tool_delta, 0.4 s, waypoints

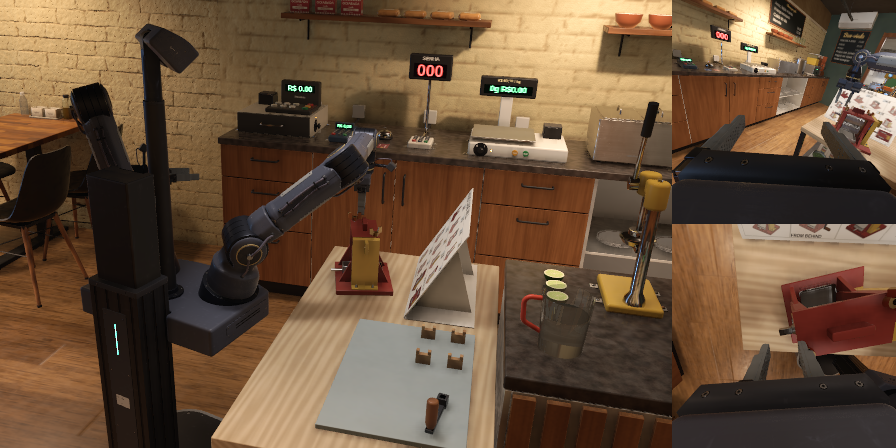R 100 690 1924, 0 100 0, -10 0 -99, 40. L -454 620 2015, 89 7 45, 45 -11 -88, 110. Base. Camera 886, 1 36 93, 100 -3 0

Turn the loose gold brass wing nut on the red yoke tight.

R489531500500500485501 L500500500500500500500 B500500500
